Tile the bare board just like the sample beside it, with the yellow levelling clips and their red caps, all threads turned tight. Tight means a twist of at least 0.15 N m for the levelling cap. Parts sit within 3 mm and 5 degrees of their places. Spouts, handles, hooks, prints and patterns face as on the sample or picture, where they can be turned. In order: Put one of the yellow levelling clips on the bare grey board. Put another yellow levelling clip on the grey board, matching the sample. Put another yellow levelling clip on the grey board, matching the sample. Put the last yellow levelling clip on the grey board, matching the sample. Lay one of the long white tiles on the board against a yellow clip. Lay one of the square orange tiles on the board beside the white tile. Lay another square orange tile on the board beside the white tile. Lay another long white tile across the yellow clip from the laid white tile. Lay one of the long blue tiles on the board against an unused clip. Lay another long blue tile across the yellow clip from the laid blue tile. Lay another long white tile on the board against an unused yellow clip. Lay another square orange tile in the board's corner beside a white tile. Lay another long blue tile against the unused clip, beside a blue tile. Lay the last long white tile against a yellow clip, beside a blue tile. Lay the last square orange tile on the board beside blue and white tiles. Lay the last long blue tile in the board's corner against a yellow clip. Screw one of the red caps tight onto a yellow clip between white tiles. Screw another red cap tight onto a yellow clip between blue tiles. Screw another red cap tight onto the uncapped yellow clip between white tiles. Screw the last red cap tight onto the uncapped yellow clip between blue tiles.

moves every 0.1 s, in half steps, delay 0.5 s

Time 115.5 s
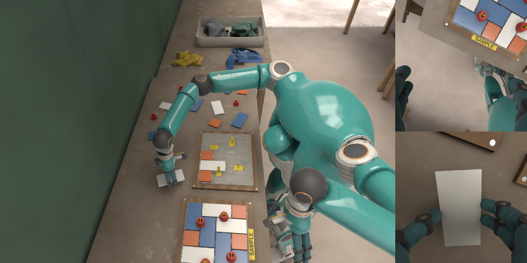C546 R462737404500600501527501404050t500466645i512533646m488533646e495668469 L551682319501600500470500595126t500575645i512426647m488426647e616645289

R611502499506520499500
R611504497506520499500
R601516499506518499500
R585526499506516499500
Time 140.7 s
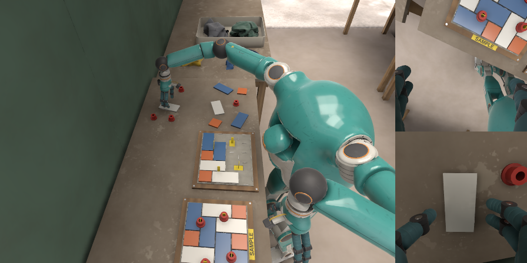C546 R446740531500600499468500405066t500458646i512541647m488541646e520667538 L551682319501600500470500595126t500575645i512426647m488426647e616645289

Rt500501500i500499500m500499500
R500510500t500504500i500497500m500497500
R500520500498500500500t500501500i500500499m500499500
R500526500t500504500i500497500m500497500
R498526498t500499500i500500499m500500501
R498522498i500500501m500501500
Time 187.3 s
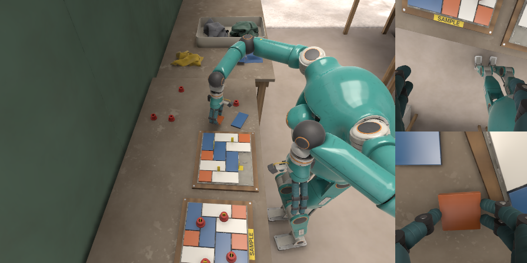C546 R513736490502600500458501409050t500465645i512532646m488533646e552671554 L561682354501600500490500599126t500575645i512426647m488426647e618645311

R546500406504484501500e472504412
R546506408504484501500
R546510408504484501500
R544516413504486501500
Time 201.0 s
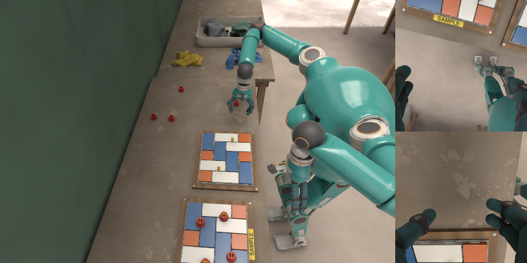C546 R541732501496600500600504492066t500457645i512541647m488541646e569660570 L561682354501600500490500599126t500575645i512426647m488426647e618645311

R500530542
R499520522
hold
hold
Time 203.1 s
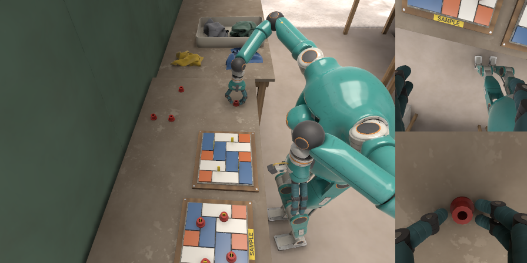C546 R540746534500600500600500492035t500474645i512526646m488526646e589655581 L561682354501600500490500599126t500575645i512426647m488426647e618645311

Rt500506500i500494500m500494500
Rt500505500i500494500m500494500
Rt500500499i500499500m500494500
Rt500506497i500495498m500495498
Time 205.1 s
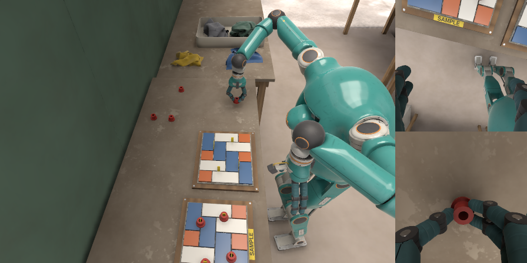C546 R540738531499600500600501492016t500484645i512517647m488517647e590653581 L561682354501600500490500599126t500575645i512426647m488426647e618645311

R486496393500500506500i500487495
R486498393500500506500m500488495
R486500393500500506500
R484500393500500506500
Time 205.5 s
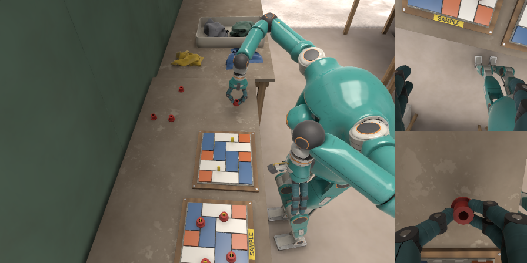C546 R537729513495600501600505492016t500484645i512517647m488517647e580655577 L561682354501600500490500599126t500575645i512426647m488426647e618645311

R487502395500500506500
R487502403500500506500
R489504413499500504500e456506416
R490506429499500504500
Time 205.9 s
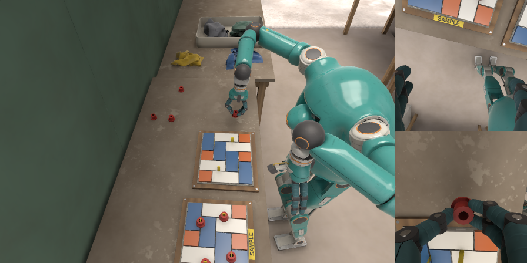C546 R534728489491600501599509492016t500484645i512517647m488517646e560660563 L561682354501600500490500599126t500575645i512426647m488426647e618645311

R494506447
R496506472
R499502490
hold
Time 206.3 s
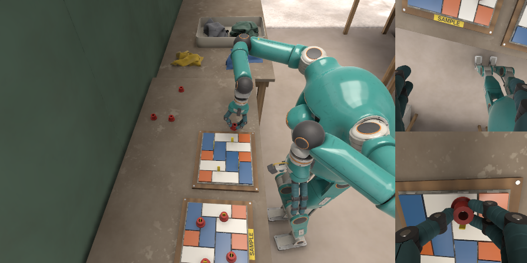C546 R531729467486599502599514492016t500484645i512517647m488517646e545665543 L561682354501600500490500599126t500575645i512426647m488426647e618645311

hold
hold
R498504501
R498510501
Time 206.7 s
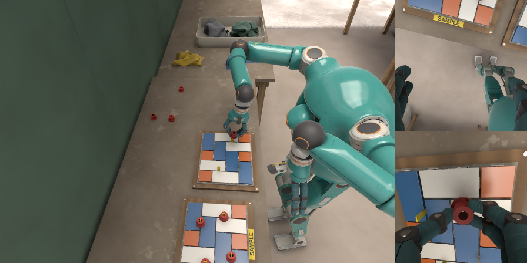C546 R530730458485599502599515492016t500484645i512517647m488517646e540666532 L561682354501600500490500599126t500575645i512426647m488426647e618645311

R498510501
R498508501
R498506501
R494502500
R494502500501500496500
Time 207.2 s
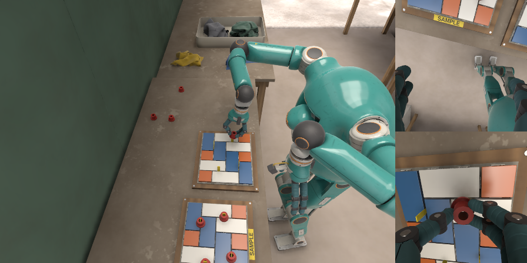C546 R530730458485599501598515491016t500484645i512517647m488517646e540666532 L561682354501600500490500599126t500575645i512426647m488426647e618645311

R496506499499500492500
R498510501499500485500
R496510501499500479500
R498510501498500482500
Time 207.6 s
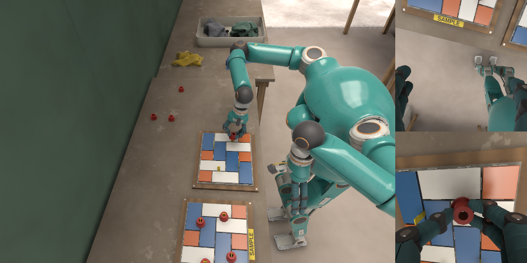C546 R530732458485599501599515491016t500484645i512517647m488517646e540667532 L561682354501600500490500599126t500575645i512426647m488426647e618645311

R500512500
R500512500
R500512500
R500512500
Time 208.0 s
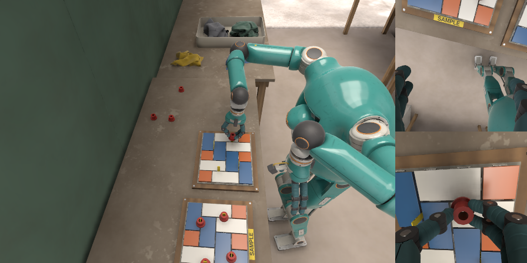C546 R529734458493600501599507491016t500484645i512517647m488517646e540668532 L561682354501600500490500599126t500575645i512426647m488426647e618645311

R500512500501500497500
R500510500
R500510500
hold
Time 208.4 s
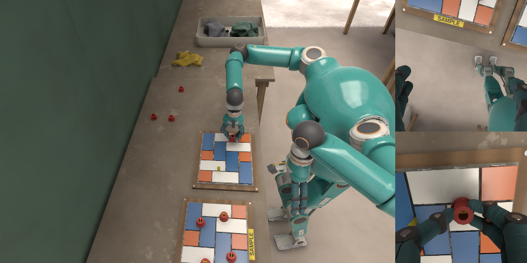C546 R529736458499600500600501491016t500484645i512517647m488517646e540670532 L561682354501600500490500599126t500575645i512426647m488426647e618645311

hold
R500502500500520500500t500517493i500486495m500487496
R500502500500542500500t500518492i500485494m500486495
R501502502500570500500
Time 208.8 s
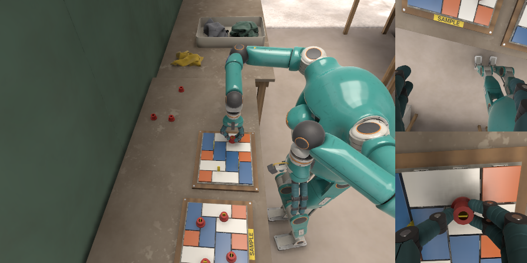C546 R529738458501600501600500492016t500484645i512517647m488517646e540672531 L561682354501600500490500599126t500575645i512426647m488426647e618645311

R501502502501592502500e501500504
R501502502501602502500
R501502502501604502500
R503502501501606502500
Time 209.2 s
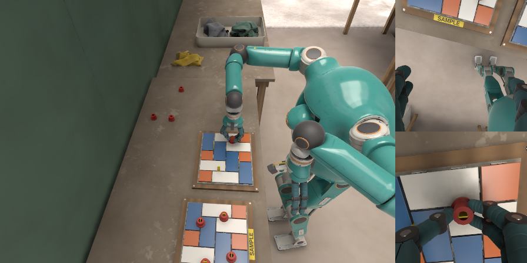C546 R529739458501600501598500482015t500484645i512517646m488517646e540672531 L561682354501600500490500599126t500575645i512426647m488426647e618645311

R503502501501606502500
R503502501501604502500e500502500
R502502499501604502500
R502502499501604502500
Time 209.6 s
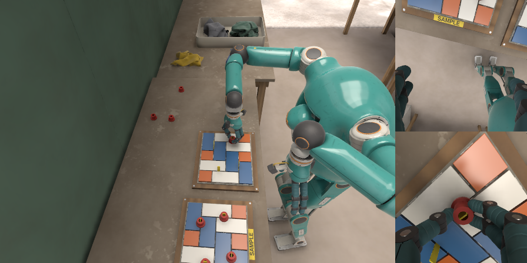C546 R529739458501600500566500425015t500484645i512517646m488516646e540673531 L561682354501600500490500599126t500575645i512426647m488426647e618645311

R502504499501604502500
R502504499501604502500
R502502499501604502500e499502498
R499502498501604502500
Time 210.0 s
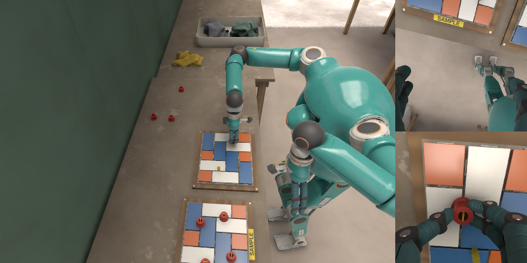C546 R529739458501600500494500400015t500484645i512517646m488516646e540674532 L561682354501600500490500599126t500575645i512426647m488426647e618645311

R499502498500604500500
R499502498500604500500
R499504498503604501500
R499504498503604501500e501504496
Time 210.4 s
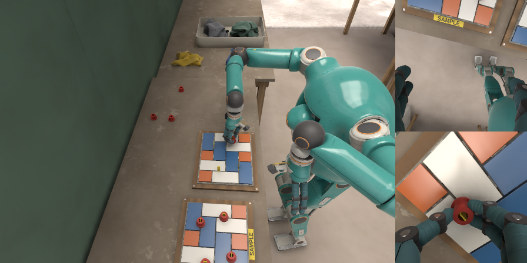C546 R530739458500600500426500433015t500484645i512517646m488516646e540676532 L561682354501600500490500599126t500575645i512426647m488426647e618645311

R499502498501606502500
R500502500501604502500
R498504501501604502500
R498504501501604502500
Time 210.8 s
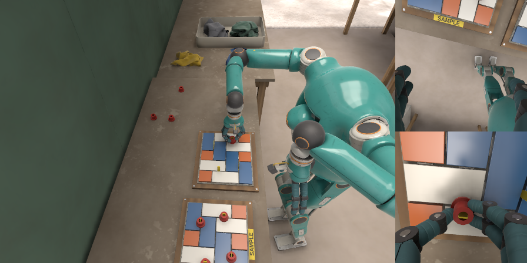C546 R530739458501600500400501504015t500484645i512517646m488516646e540677532 L561682354501600500490500599126t500575645i512426647m488426647e618645311

R498502501501596502500
R498502501501560502500e499500498
R500504500502522499500
hold
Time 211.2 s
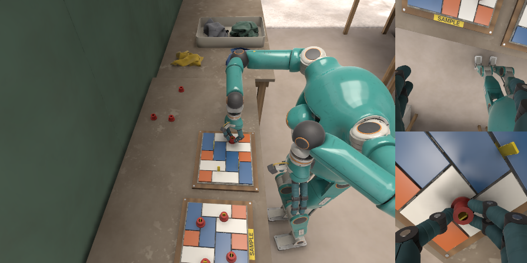C546 R530739457501600500431500573015t500484645i512517646m488516646e541678531 L561682354501600500490500599126t500575645i512426647m488426647e618645311

R500502500500500500500
hold
R500500500500500500500
hold
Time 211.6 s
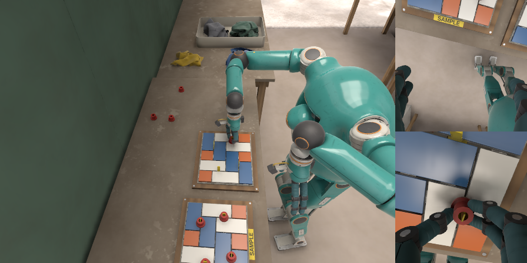C546 R529739457500600500480500598015t500484645i512517646m488516646e541680531 L561682354501600500490500599126t500575645i512426647m488426647e618645311

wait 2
R500502500500496500500t500516493i500488496m500488496
R500504500500488500500t500507497i500495498m500495498
R501504502500474500500t500499500i500501500m500501500
R501502502499456498500t500498500i500501500m500502500
R501502502499428498500t500497500i500502500m500503500
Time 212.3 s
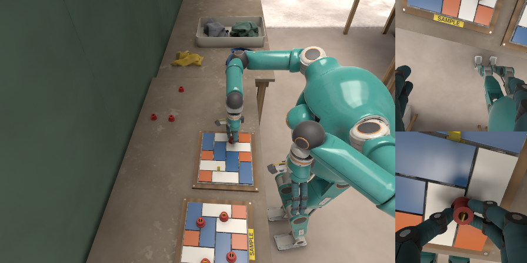C546 R529739457501600501482500598015t500484645i512517646m488516646e541679531 L561682354501600500490500599126t500575645i512426647m488426647e618645311

R501502502499404498500t500496500i500503500m500504500
R500500500499392498500i500503500
R500500500499390498500i500501500e498486501
R501500502499390498500t500499500i500501500
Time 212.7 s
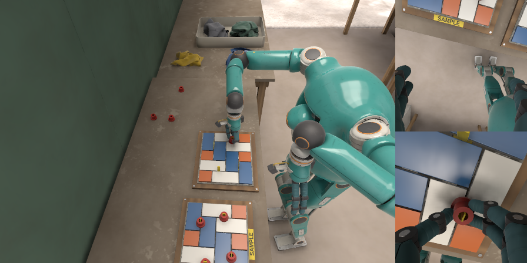C546 R530739457500600500468500595018t500483645i512518646m488518646e541679531 L561682354501600500490500599126t500575645i512426647m488426647e618645311

R501500504499390498500t500499500
R501500502499390498500t500499500
R501500502499390498500
R499500503499390498500
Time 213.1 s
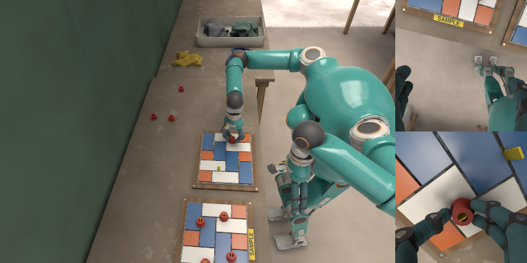C546 R530739457501600501414500551025t500479645i512521647m488521646e541679531 L561682354501600500490500599126t500575645i512426647m488426647e618645311

R499500503499390498500e501488502
R498500501499390498500
R498500501499390498500
R498502501499390498500
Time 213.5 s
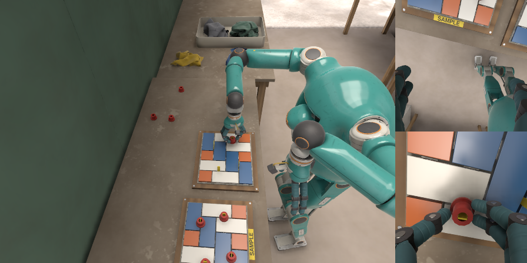C546 R530739458501600501404501472027t500478645i512522647m488522646e540677532 L561682354501600500490500599126t500575645i512426647m488426647e618645311

R498500501499390498500
R497500499499390498500e497490499
R497500499499390498500
R497500499499390498500
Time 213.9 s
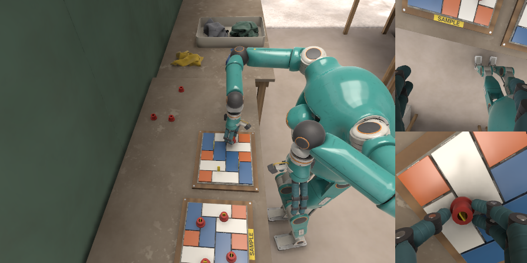C546 R529739458500600500455501410027t500477645i512522647m488522646e540675532 L561682354501600500490500599126t500575645i512426647m488426647e618645311

R497498499499390498500
R499500498499388498500
R499500498499390498500e499490496
R499500498499390498500
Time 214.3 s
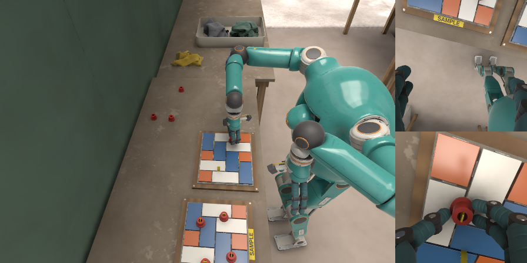C546 R529740458501600500535500406027t500477645i512522647m488522646e540674532 L561682354501600500490500599126t500575645i512426647m488426647e618645311

R499500498499390498500
R502502499499390498500
R502500499499390498500
R499500498499390498500e499492498
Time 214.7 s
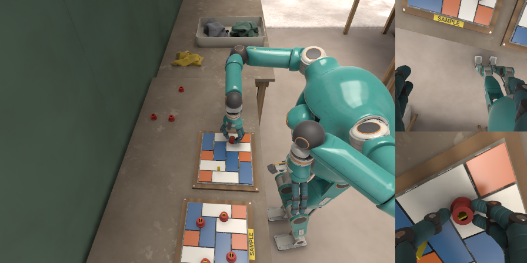C546 R529739458501600500593499463027t500477645i512522647m488522646e540673531 L561682354501600500490500599126t500575645i512426647m488426647e618645311

R499500498499398498500
R502500499500436500500
R502500499500476500500
hold
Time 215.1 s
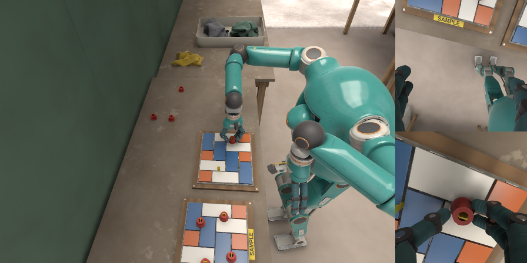C546 R529739458501600500591499542027t500477645i512522647m488522646e540672531 L561682354501600500490500599126t500575645i512426647m488426647e618645311

hold
R500500500500504500500t500504500i500496500m500496500
R500500500500508500500t500505500i500495500
R500500500500510500500t500505500i500495500m500496500
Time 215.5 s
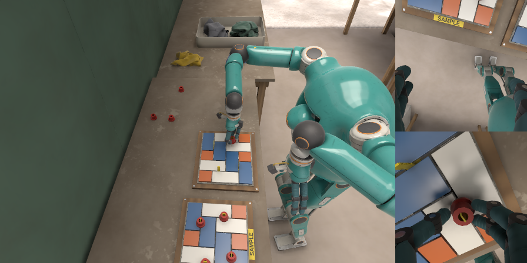C546 R529739457501600501551499586027t500477645i512522647m488522646e540671530 L561682354501600500490500599126t500575645i512426647m488426647e618645311

R498500501500510500500t500505500i500495500m500496500
R498500501500510500500t500499500i500500499m500495500
R500502500500512500500t500504499i500497499m500498500
R500502500501528502500t500512495i500491497m500493497
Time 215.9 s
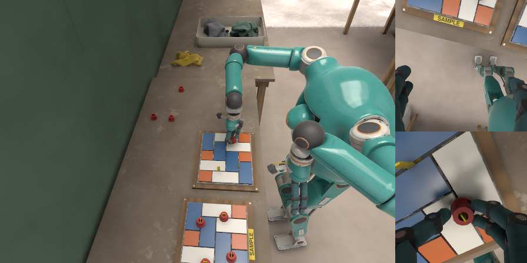C546 R529739457501600501552499585024t500479645i512520647m488520646e540671530 L561682354501600500490500599126t500575645i512426647m488426647e618645311

R500500500501550502500t500519492i500486495m500489495
R499500503501576502500t500514494i500489496m500491496
R499500503501596502500m500491497e501500504
R499500503501606502500t500513495i500489496
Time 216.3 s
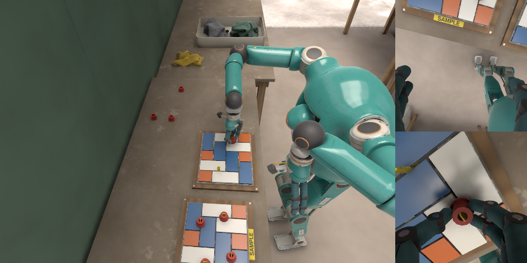C546 R529739457501600501559499581020t500480646i512518647m488517647e540671530 L561682354501600500490500599126t500575645i512426647m488426647e618645311

R499500503501608502500m500490497
R501502502501608502500
R501500502501608502500e501502502
R501500502501608502500t500514494i500488496m500489496
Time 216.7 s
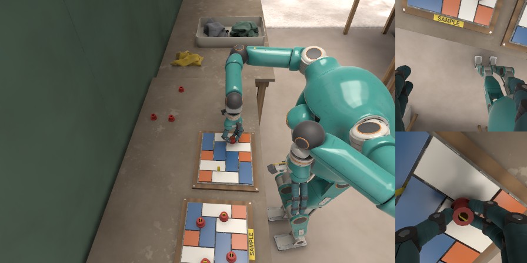C546 R529739457501600501588499548017t500483645i512517646m488517646e540672531 L561682354501600500490500599126t500575645i512426647m488426647e618645311

R501500502501608502500i500487496
R501500502501608502500t500515494
R500500500501608502500e501502502
R500502500501608502500t500516494m500488496
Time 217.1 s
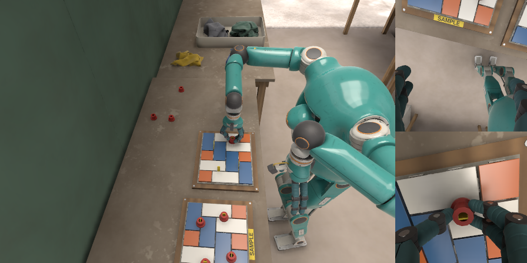C546 R529740458501600501595499470017t500483645i512517646m488517646e540673531 L561682354501600500490500599126t500575645i512426647m488426647e618645311

R502500499501608502500t500516493i500486495
R503500501501608502500t500517493m500487495
R502502499503608501500t500518492i500485494m500486495
R502502499503608501500e499500498
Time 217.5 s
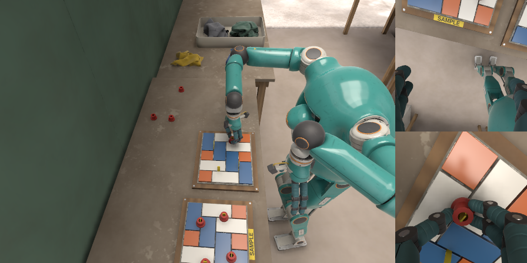C546 R529740458501600500544500410017t500483645i512517646m488517646e540674532 L561682354501600500490500599126t500575645i512426647m488426647e618645311

R502500499501608502500
R502500499501608502500i500485495
R501502497501608502500
R501502497501608502500
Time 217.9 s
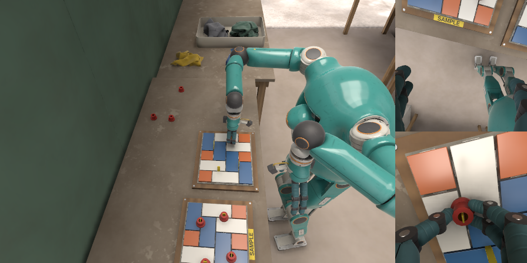C546 R529740458501600500466500406016t500483645i512517646m488516646e541675532 L561682354501600500490500599126t500575645i512426647m488426647e618645311

R501500497501608502500
R499500498501608502500e499504496
R499502498501610502500
R499500498501608502500
